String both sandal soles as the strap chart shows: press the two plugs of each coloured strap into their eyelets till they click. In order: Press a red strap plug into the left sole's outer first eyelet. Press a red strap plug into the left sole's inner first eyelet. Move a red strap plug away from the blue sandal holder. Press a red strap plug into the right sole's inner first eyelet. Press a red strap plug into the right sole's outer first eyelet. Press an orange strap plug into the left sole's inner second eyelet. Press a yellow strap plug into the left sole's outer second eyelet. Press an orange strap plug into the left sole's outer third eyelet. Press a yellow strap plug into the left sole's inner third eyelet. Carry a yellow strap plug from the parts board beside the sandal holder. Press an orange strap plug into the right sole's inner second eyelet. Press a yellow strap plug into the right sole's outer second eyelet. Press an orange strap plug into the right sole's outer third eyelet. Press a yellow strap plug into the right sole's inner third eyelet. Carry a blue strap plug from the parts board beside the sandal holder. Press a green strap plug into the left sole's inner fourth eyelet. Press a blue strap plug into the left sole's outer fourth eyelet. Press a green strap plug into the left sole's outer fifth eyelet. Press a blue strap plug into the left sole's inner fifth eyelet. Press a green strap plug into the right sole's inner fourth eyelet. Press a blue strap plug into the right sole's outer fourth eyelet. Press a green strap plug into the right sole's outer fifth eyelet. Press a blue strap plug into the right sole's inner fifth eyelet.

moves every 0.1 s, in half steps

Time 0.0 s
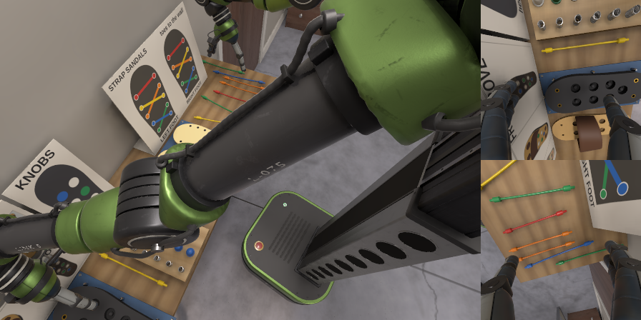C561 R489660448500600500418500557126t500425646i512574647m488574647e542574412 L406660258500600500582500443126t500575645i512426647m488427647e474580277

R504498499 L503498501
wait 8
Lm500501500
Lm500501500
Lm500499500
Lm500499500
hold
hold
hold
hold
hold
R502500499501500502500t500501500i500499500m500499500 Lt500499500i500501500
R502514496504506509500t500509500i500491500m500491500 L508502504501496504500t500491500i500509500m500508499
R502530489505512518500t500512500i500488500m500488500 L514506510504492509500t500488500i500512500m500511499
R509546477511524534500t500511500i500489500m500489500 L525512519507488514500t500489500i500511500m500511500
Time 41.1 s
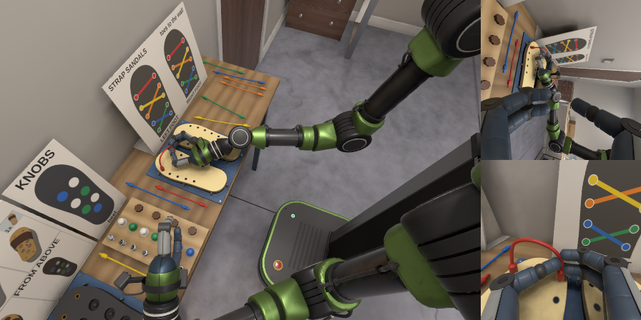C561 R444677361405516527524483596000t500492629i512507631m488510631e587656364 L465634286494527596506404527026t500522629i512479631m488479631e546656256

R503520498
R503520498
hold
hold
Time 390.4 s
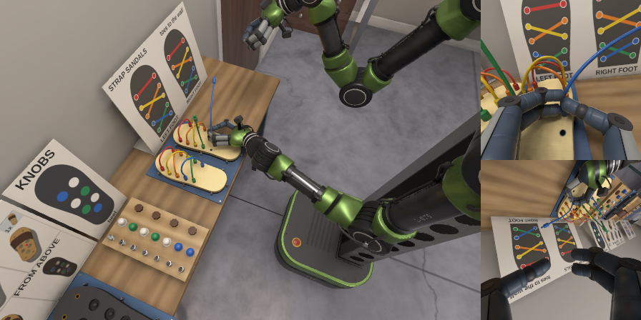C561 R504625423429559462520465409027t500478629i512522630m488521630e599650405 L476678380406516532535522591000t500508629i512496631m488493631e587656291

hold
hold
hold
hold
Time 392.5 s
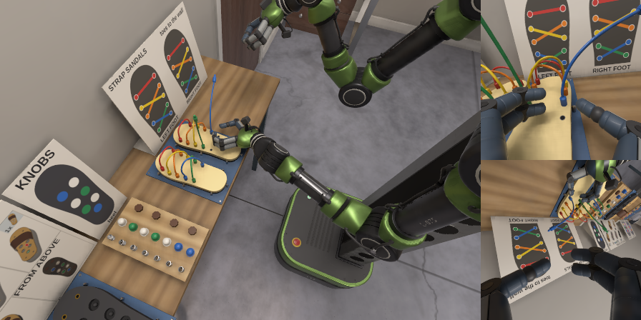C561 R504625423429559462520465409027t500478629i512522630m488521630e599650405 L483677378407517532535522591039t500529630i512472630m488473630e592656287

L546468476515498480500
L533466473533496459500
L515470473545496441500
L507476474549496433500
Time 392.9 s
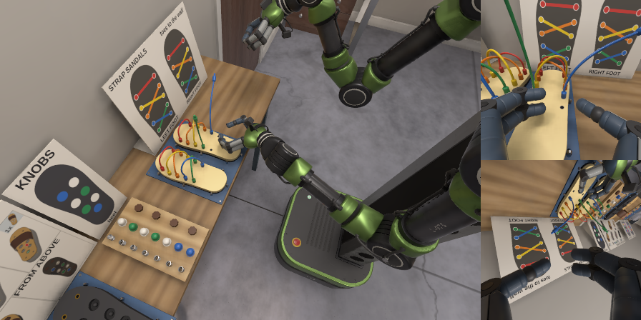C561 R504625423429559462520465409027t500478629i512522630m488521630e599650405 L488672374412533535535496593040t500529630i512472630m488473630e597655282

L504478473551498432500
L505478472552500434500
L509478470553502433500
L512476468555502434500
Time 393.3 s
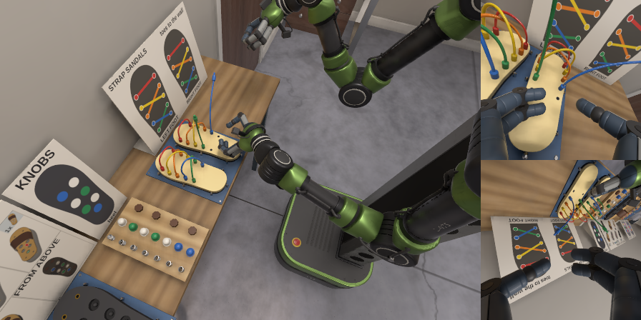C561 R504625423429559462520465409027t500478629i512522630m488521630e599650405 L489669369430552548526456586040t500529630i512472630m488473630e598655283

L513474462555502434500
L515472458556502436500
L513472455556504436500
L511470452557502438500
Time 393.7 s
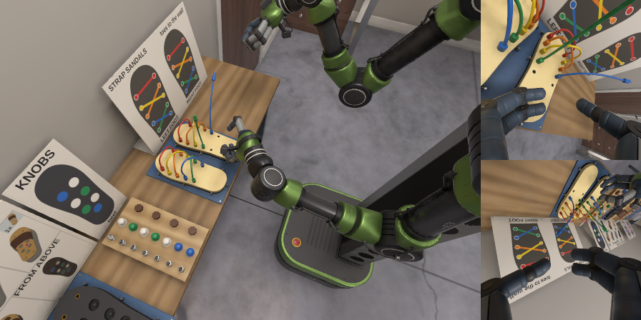C561 R504625423429559462520465409027t500478629i512522630m488521630e599650405 L492665363452556567503424565040t500529630i512472630m488473630e600655285

L506470452557502438500
L505472453557502438500
L499472460558502439500
L495474465558504439500
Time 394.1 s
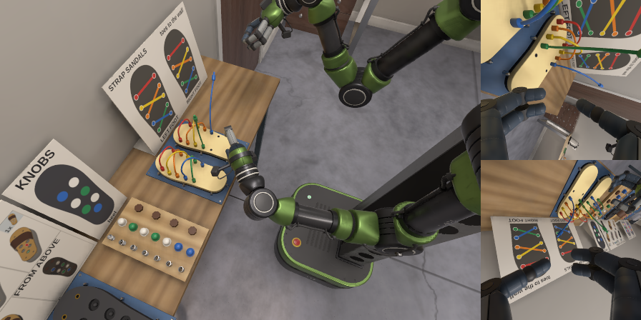C561 R504625423429559462520465409027t500478629i512522630m488521630e599650405 L493659356472544585473411537040t500529630i512472630m488473630e599655288

L490474471560504438500
L485476478560508438500
L482476483558508439500
L478478486558510439500
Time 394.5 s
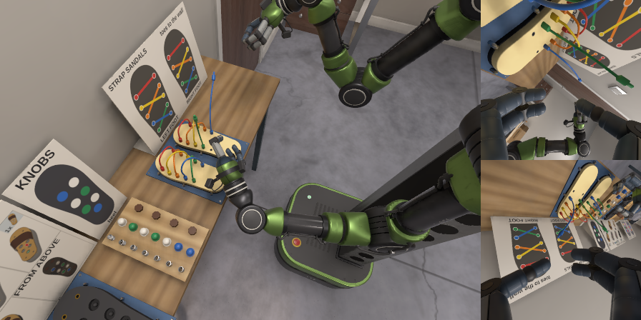C561 R504625422429559462520465409027t500478629i512522630m488521630e599650405 L491655352488519597442419509040t500529630i512472630m488473630e594656289

L477478487558510439500
L474482486559512441500
L472486487559512441500
L471492489559512441500
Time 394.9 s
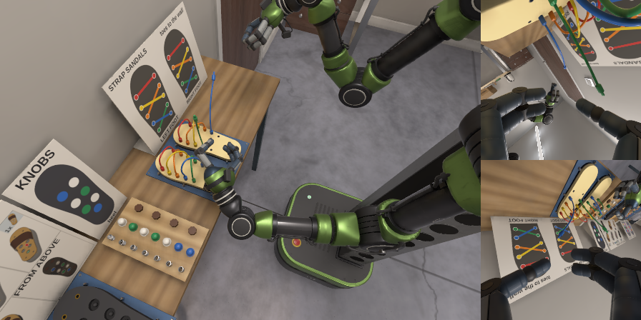C561 R504625422429559462520465409027t500478629i512522630m488521630e599650405 L487652350496491599420441491040t500529630i512472630m488473630e589656290

L470498491552510445500
L473500496544508454500
L480500506533506466500
L487498513522504475500
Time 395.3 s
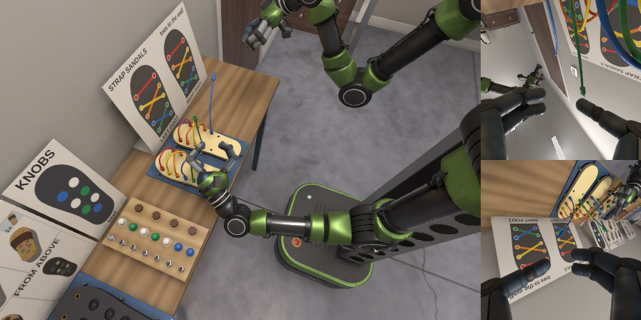C561 R504625422429559462520465409027t500478629i512522630m488521630e599650405 L481651350495463593405472483040t500529630i512472630m488473630e585656290

L495498513
hold
hold
hold
R490504478503510505500t500495500i500504500m500505500 L500492471497498507500t500495500i500504500m500504500
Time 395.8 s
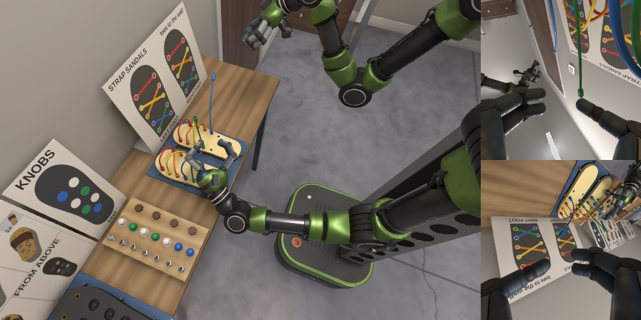C561 R504625422429559462520465409027t500478629i512522630m488521630e599650405 L481651351494460592404477483040t500529630i512472630m488473630e584656290

R476510454509520510500t500493500i500506500m500507500 L495480443494498516500i500505500m500505500
R462522419514532517500t500494500m500506500 L492450409482494531500t500495499
R456530395518538524500 L487424388474492544500t500499499i500502500m500501500
R457536382522540529500 L486412372463488552500t500497499i500501500m500501500
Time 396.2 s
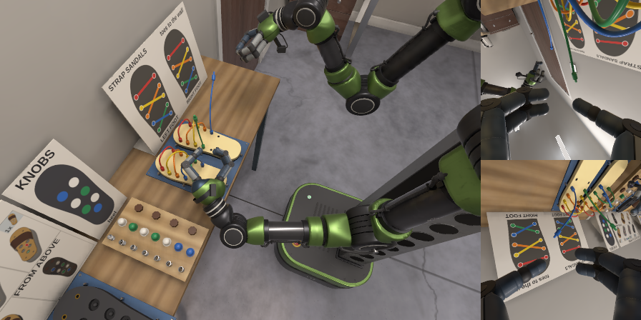C561 R498628412420555477508472404039t500471629i512527630m488527631e605652397 L479644339496467594409462483030t500524629i512476630m488477630e583656290

R461538381523540535500 L487422362457484551500t500498500i500502500m500502500
R463536388527536540500 L485452353460482544500t500498500i500501500m500501500
R463536392529534543500 L486478348465482538500t500496499i500503499m500503499
R460538394530532545500 L487486345467484534500t500499500i500501500m500501500
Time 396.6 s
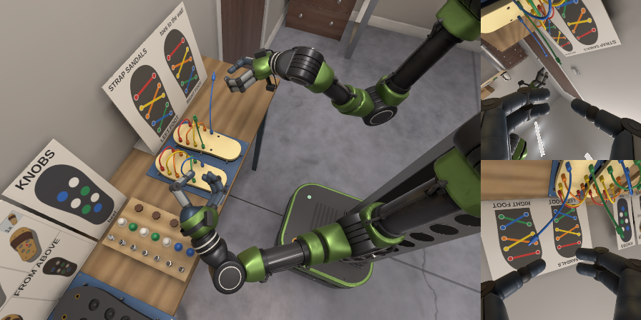C561 R491633395409541501492485401040t500471629i512528630m488528631e613654389 L477635318493487599423437487027t500522629i512477630m488478630e577655286

R457542396531532546500 L489478348466484535500t500501501
R455546398534530550500 L493468365464486532500t500502501
R459550400535528551500 L498466386466486528500
R466546403535522551500 L498476415473490521500
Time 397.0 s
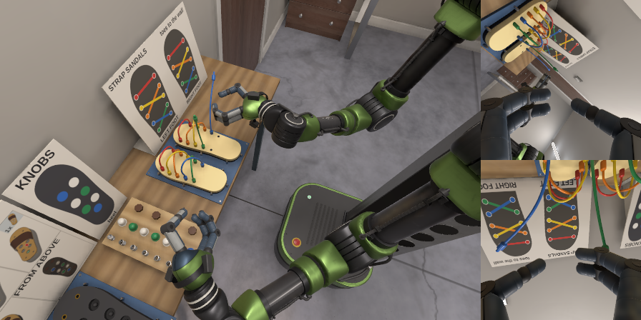C561 R482642376404510526474501403040t500471629i512528630m488528631e608653382 L475631290484507598439421496026t500522629i512478630m488479630e569653278

R473542407535518549500 L500486440484494516500
R480530420534512543500 L501496466
R484520436528506534500 L502498484498498504500
R483508461520502525500
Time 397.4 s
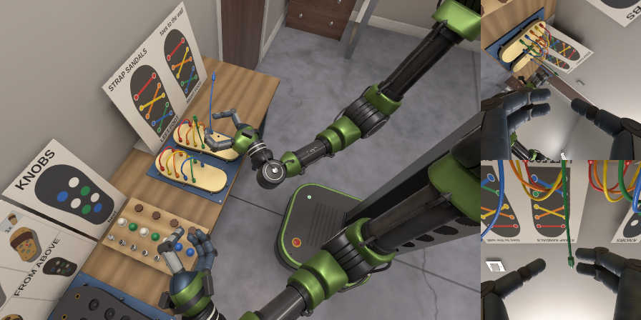C561 R478647362408479533464511407040t500471629i512528630m488528631e596647371 L474630282480513597445417500026t500522629i512478630m488479630e566652275

R482500481513500515500
R487496495
hold
hold
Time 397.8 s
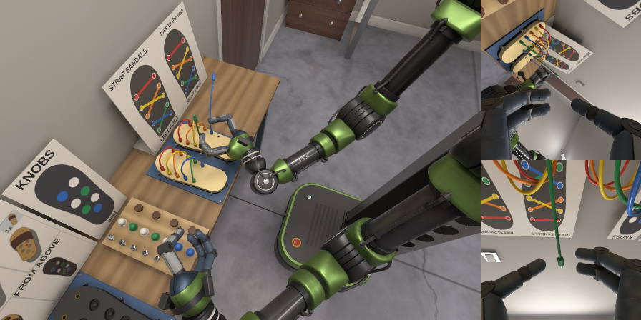C561 R475647359410470532463514408040t500471629i512528630m488528631e591644368 L474630282480513597445417500026t500522629i512478630m488479630e566652275

hold
R503500501
hold
L502498503
L503498505
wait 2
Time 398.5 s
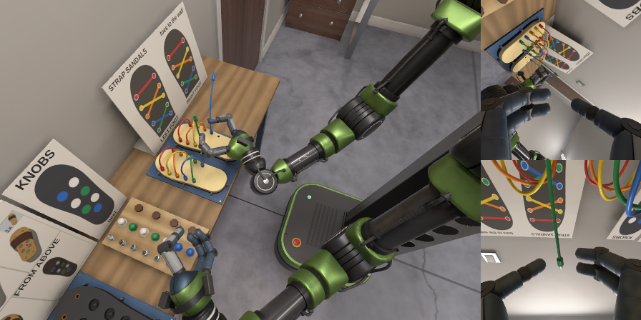C561 R475647359410471532463514408040t500471629i512528630m488528631e591644368 L474630282480513597445417500026t500522629i512478630m488479630e567652275

hold
hold
R493494507t500505500i500495500m500495500
R480492513
R469486518t500505500i500495500m500495500
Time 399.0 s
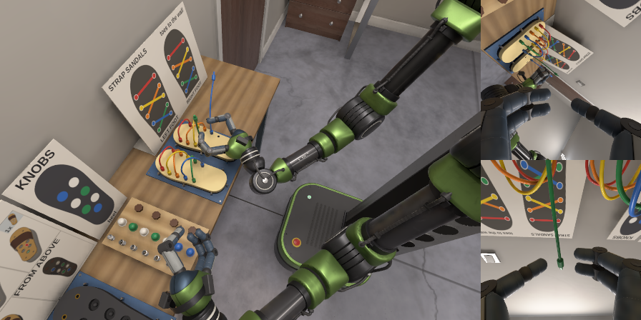C561 R474647360410471532463514408034t500474629i512525630m488525631e590644368 L474630282480513597445417500026t500522629i512478630m488479630e567652275

R465486519500502500500t500505500i500495500m500495500
R470486516t500505500i500495500m500495500
R478490510t500505500i500495500m500495500
R488494508t500505500i500495500m500495500
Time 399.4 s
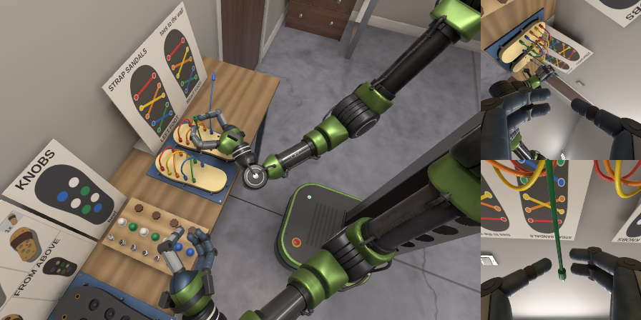C561 R468645362410471533462514409023t500480629i512519630m488519630e585641368 L474630282480513597445417500026t500522629i512478630m488479630e567652275

R497496502t500505500i500495500m500495500
Rt500505500i500495500m500495500
Rt500505500i500495500m500495500
Rt500505500i500495500m500495500
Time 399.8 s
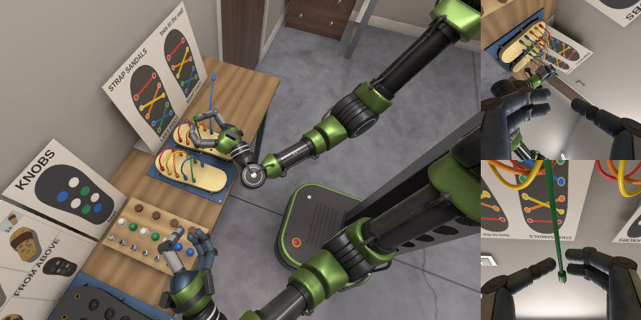C561 R467644362410471533462514409013t500485629i512514630m488515630e584641368 L474630282480513597445417500026t500522629i512478630m488479630e567652275

Rt500505500i500495500m500495500
Rt500505500i500495500m500495500
Rt500505500i500495500m500495500
Rt500505500i500495500m500495500
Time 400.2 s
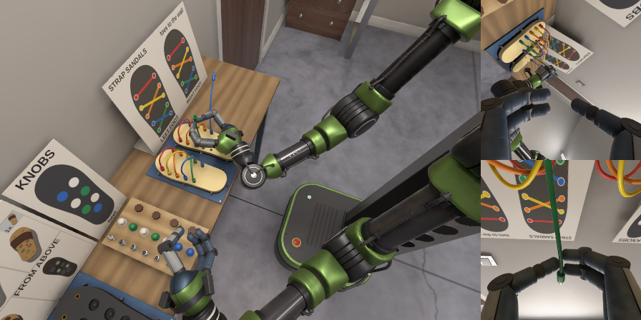C561 R467645362410471533462514409002t500490630i512509631m488509631e584641368 L474630282480513597445417500026t500522629i512478630m488479630e567652275

Rt500501500i500495500m500500499
Ri500494499
Rt500504498i500497498m500497498
Rt500506497i500497497m500495498
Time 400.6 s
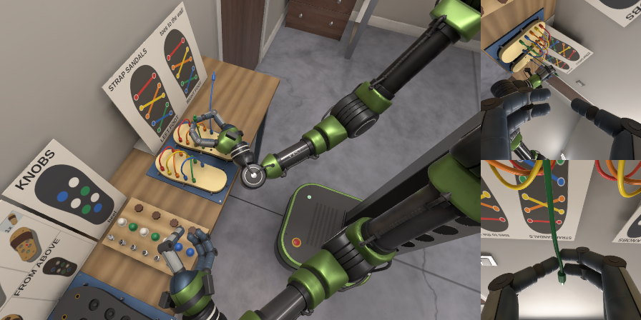C561 R467645362410471533462514409002t500490631i512507632m488510631e584641368 L474630282480513597445417500026t500522629i512478630m488479630e567652275

R502496503t500505497
R503496505i500497498
hold
hold
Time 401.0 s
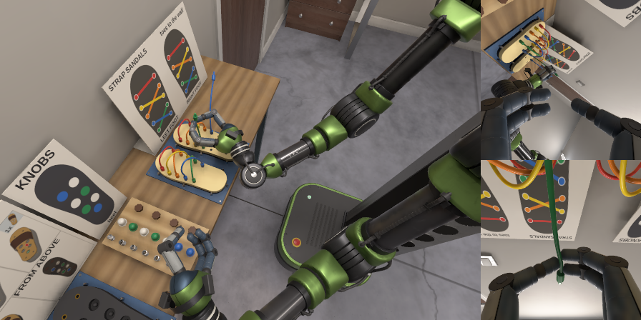C561 R467644363410471533462514409001t500491630i512508631m488509631e585641368 L474630282480513597445417500026t500522629i512478630m488479630e567652275

hold
hold
R508498504491500511500
R511498509478502522500
R516500513460504537500
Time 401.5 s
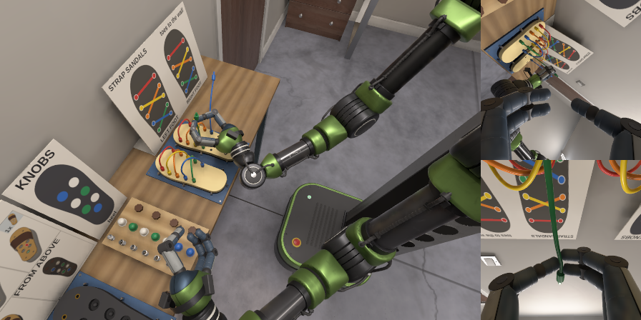C561 R468644363412468534461508408001t500491630i512508631m488509631e584641368 L474630282480513597445417500026t500522629i512478630m488479630e567652275

R518502517446506546500
R520506518438506551500t500505497
R522510522435506554500t500506497i500496498m500495498
R522512522434506552500t500506496
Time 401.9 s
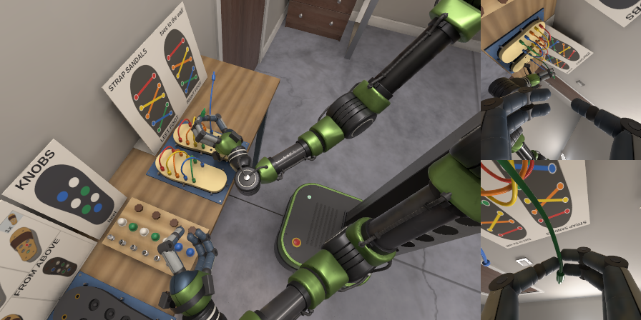C561 R471645366424458549462467413001t500491630i512508631m488509631e579636364 L474630282480513597445417500026t500522629i512478630m488479630e567652275

R522514522432506553500t500507496i500495497m500494497
R522516522431504551500
R520518523430504550500
R519520521429502548500
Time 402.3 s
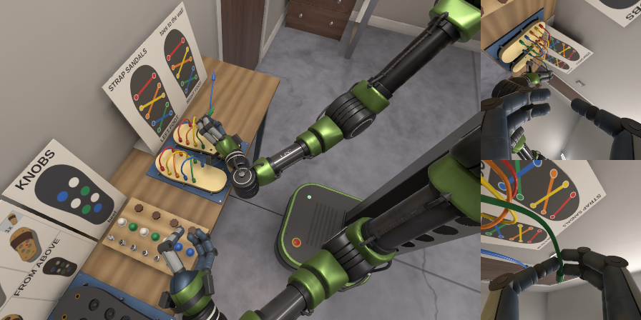C561 R475648371438460568477427436000t500491630i512508631m488509631e578635363 L474630282480513597445417500026t500522629i512478630m488479630e567652275

R519522521430500547500
R518524519430498547500
R518526519430496547500
R518526519429494548500
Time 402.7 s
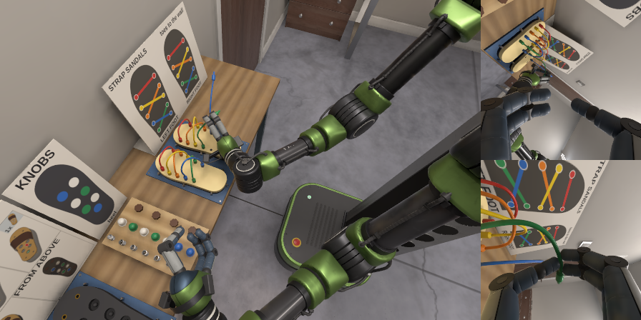C561 R478653374447476581501404472000t500491630i512508631m488509631e583639366 L474630282480513597445417500026t500522629i512478630m488479630e567652275

R515528519429494548500
R514528517431492549500
R511528517431490549500
R513530515431488549500
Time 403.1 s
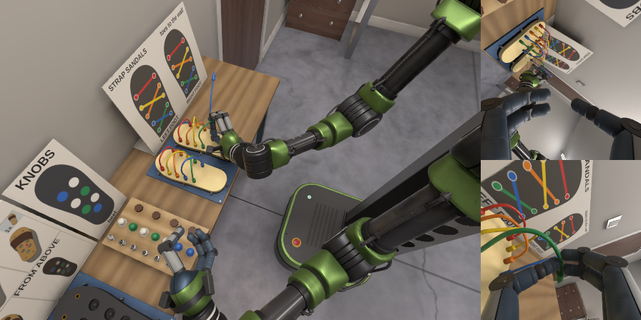C561 R480658377448496585529405513000t500491630i512508631m488509631e591645372 L474630282480513597445417500026t500522629i512478630m488479630e567652275

R510530515433486550500
R509530513434484552500
R508532512435484551500
R507532510436482552500
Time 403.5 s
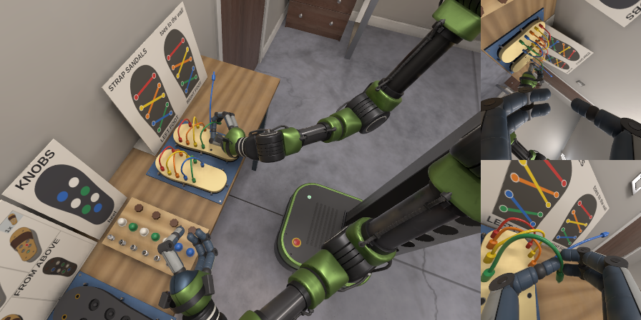C561 R481664379440512579552431550000t500491630i512508631m488508631e602651380 L474630282480513597445417500026t500522629i512478630m488479630e567652275

R506532508439482553500
R504528507446482549500
R505524504454484543500
R504516502466488532500m500495498
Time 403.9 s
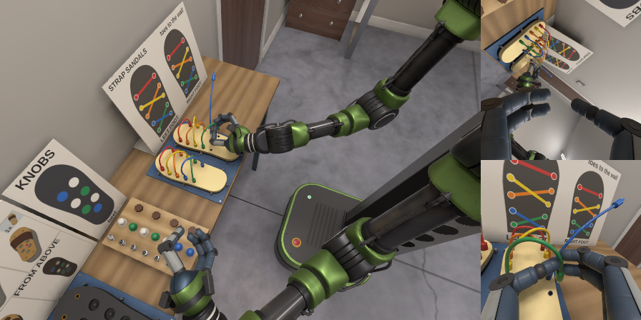C561 R481670380428518567560468573000t500491630i512507631m488508631e612654386 L474630282480513597445417500026t500522629i512478630m488479630e566652275

R503512501477492523500t500506497i500496498
R501506502487496513500t500505497m500496498
Rt500504498i500497499m500497499
hold
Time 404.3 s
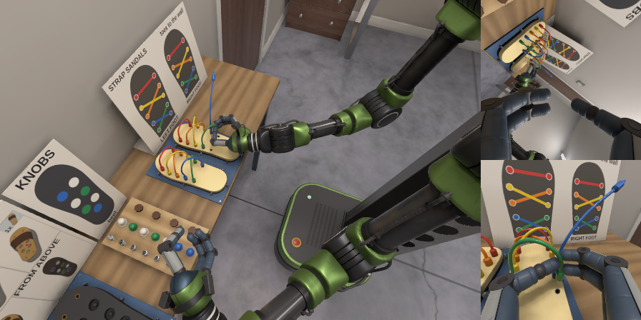C561 R481671380424517563561482578000t500491630i512507631m488509631e615655387 L474630282480513597445417500026t500522629i512478630m488479630e566652275

hold
hold
R503502498495500496500
R505508497491500490500
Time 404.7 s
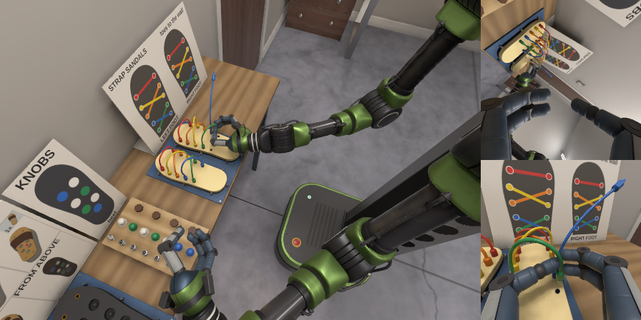C561 R481672380424518563560483578000t500491630i512507631m488509631e615655387 L474630282480513597445417500026t500522629i512478630m488479630e566652275

R506510494488500486500
R507508496488500486500
R505508497
R503506501
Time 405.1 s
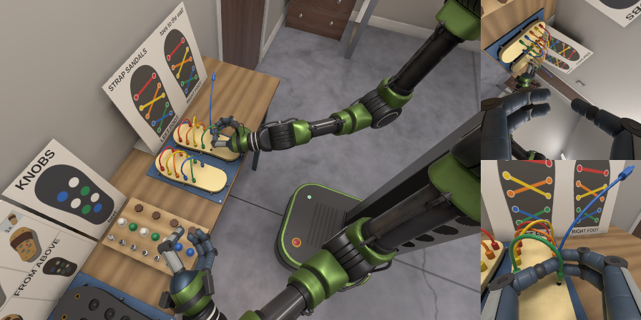C561 R481674379426527561559483579000t500491630i512507631m488509631e615655387 L474630282480513597445417500026t500522629i512478630m488479630e566652275

R501508502499500498500
R501506502
R501506502
R501506502
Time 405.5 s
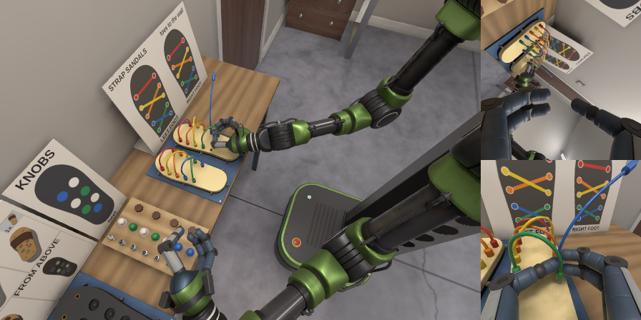C561 R481675379426528561559483579000t500491630i512507631m488509631e615654387 L474630282480513597445417500026t500522629i512478630m488479630e566652275

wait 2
Rt500505497i500497498m500496498
Ri500496498m500495498
Rt500506496
Rt500507495i500495497m500494497
